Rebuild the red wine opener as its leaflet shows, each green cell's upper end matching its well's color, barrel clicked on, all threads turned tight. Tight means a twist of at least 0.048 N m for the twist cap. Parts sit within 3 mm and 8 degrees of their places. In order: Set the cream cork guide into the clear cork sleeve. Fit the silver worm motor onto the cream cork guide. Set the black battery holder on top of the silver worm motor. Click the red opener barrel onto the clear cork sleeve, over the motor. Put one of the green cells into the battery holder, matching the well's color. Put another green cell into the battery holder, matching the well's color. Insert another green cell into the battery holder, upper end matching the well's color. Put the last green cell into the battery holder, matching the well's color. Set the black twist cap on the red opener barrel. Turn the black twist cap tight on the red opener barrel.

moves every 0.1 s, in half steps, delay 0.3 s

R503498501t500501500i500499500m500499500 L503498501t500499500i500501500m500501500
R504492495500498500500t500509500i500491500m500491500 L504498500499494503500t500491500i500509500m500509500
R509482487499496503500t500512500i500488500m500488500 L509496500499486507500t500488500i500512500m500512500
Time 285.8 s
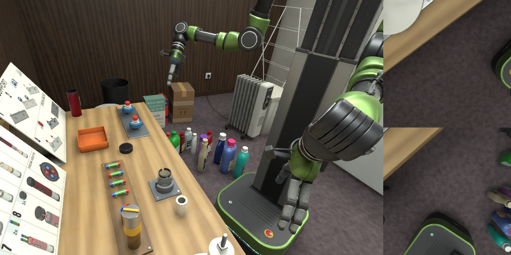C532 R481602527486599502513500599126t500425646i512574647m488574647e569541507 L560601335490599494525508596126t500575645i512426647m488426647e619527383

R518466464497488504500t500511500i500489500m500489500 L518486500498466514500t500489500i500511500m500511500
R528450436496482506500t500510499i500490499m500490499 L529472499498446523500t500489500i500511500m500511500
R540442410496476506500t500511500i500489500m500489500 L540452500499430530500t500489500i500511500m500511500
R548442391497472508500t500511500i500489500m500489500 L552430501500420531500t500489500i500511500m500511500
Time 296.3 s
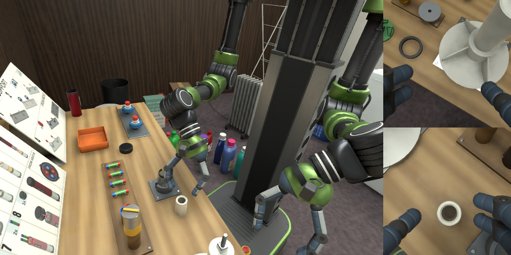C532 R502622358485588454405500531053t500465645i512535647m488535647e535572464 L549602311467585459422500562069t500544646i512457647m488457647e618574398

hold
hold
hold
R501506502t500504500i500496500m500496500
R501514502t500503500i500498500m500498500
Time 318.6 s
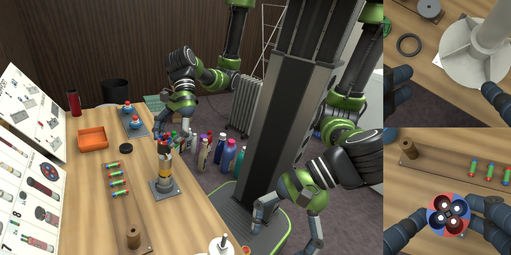C532 R487597380464586463428500569033t500475645i512525646m488525647e543579478 L549605311467585459422500562069t500544646i512457647m488457647e618579398

hold
hold
R501500502502502499500
R502502499504502498500
R502506499505504497500
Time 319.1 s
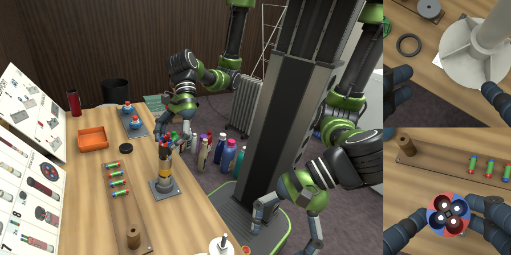C532 R488598380464586463428500570033t500475645i512525646m488525647e543579479 L549605311467585459422500562069t500544646i512457647m488457647e618579398

R502508499505502497500
R503510501506502499500
R501512502
R501510502
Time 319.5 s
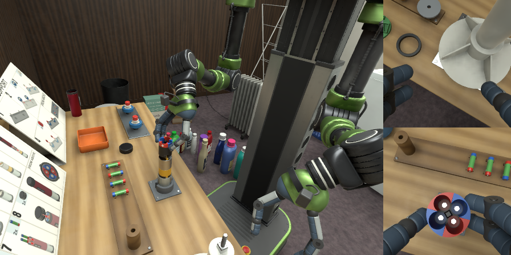C532 R488599380464587465429499571033t500475645i512525646m488525647e543579478 L549605311467585459422500562069t500544646i512457647m488457647e618579398

R501508502
R501506502
hold
Rt500506499i500495499m500495499
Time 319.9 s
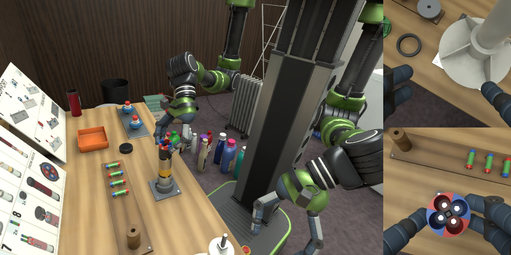C532 R488601380464588468430498571033t500475645i512525646m488525647e542579477 L549605311467585459422500562069t500544646i512457647m488457647e618579398

Rt500499500i500499500m500499500
Rt500499500i500502500m500502500
Rt500498500i500503500m500503500
Rt500497500i500504500m500504500
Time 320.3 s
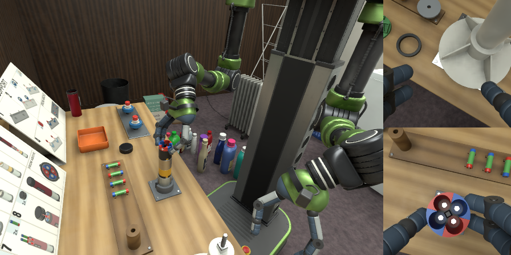C532 R488602380465588468430498571034t500474645i512526646m488526647e543579478 L549605311467585459422500562069t500544646i512457647m488457647e618579398

Rt500492500i500507500m500507500
hold
hold
hold
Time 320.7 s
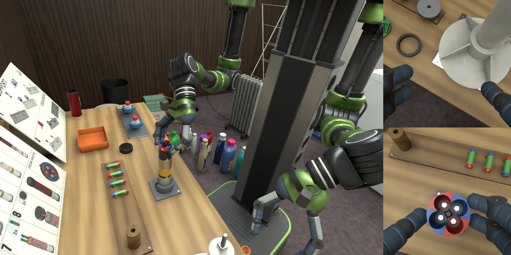C532 R488602380465588467430498571041t500471645i512529647m488529647e543579478 L549605311467585459422500562069t500544646i512457647m488457647e618579398

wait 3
R501490502
R499478503t500496501i500504500m500504500
R492460511500502500500t500493501i500507500m500507500
R480448522500506500500
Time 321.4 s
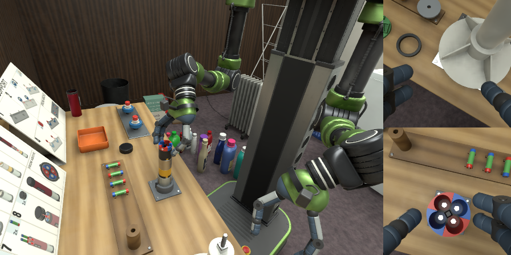C532 R488602380465588467430498571052t500465645i512534647m488534647e543579478 L549605311467585459422500562069t500544646i512457647m488457647e618579398

R456446545498510501500t500496500
R433454563498514501500
R416468581498518501500
R406480588499518503500
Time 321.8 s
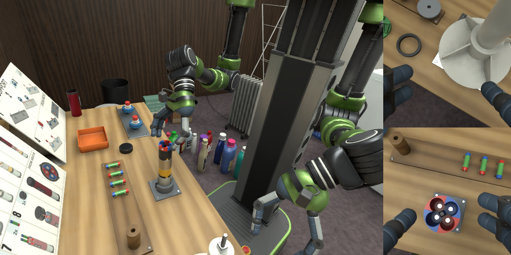C532 R486595382464588468431498572064t500459646i512540647m488540647e542579476 L549605311467585459422500562069t500544646i512457647m488457647e618579398

R401488593499520503500
R400492594499520503500
R400496595501520502500
R400498595501520502500
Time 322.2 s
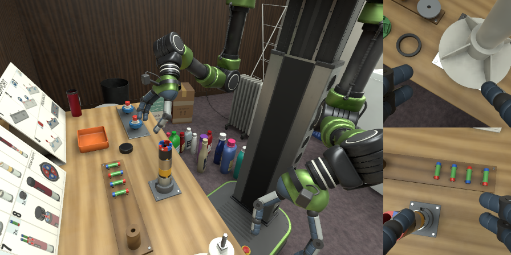C532 R471590395460587470438499579066t500458646i512541647m488541647e541579476 L549605311467585459422500563069t500544646i512457647m488457647e618579398

R400500595499520503500
R401500593499520503500
R401502593499520503500
R401502593500520504500
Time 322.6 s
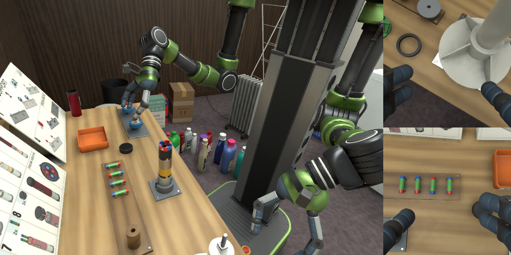C532 R454589412457587475448499585066t500458646i512541647m488541647e538579475 L549605311467585459422500563069t500544646i512457647m488457647e618579398

R402504595502520504500
R402504595501520502500
R401506593499520503500
R401506593499520503500
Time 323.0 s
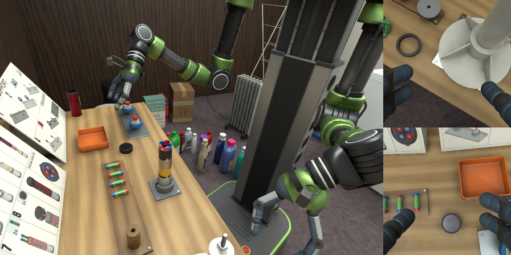C532 R436590428453586479458499591066t500458646i512541647m488541647e532579475 L549605311467585459422500563069t500544646i512457647m488457647e618579398

R401508593499520503500
R401508593499520503500
R401510593499520503500
R401510593500520504500
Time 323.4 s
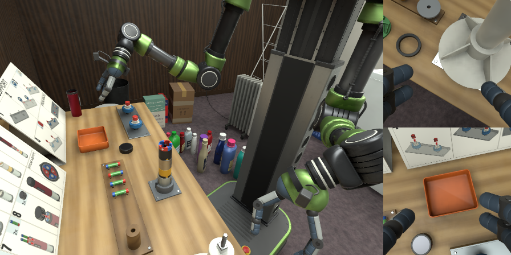C532 R419591444450585484469499595066t500458646i512541647m488541647e522577476 L549605311467585459422500563069t500544646i512457647m488457647e618579398

R403512592502520504500
R403514592501520502500
R403518592499520503500
R403520592499518503500
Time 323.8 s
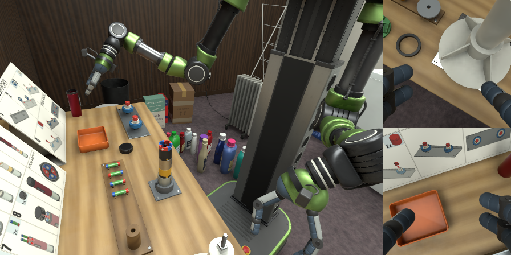C532 R401593460448585490480499598066t500458646i512541647m488541647e510574479 L549605311467585459422500563069t500544646i512457647m488457647e618579398

R405524591499520503500
R407528590499520503500
R412536583499520503500
R422542576500518504500
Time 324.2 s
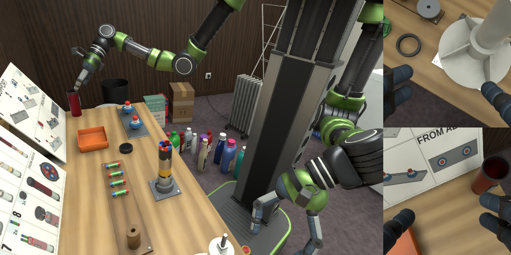C532 R386596474446584495490500599066t500458646i512541647m488541647e498568483 L549605311467585459422500563069t500544646i512457647m488457647e618579398

R442540554501514502500
R464532536501510502500
R485518514
hold
